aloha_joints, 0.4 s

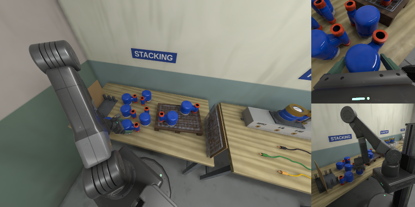R joints 26 54 135 -109 42 13, 276 -240 55, -19 -62 -77, -96 29 0, 105. Torso joints 443. Base. Head -53 49. Camera -122 -64 751, 39 -52 -76, -80 -60 0
[0.453, 0.948, 2.349, -1.903, 0.738, 0.231, 0.95, 0.443, 0.000, 0.000, 0.000, -0.925, 0.856]

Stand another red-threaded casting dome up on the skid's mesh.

[0.497, 0.988, 2.334, -1.973, 0.749, 0.266, 0.59, 0.443, 0.000, 0.000, 0.000, -0.924, 0.856]
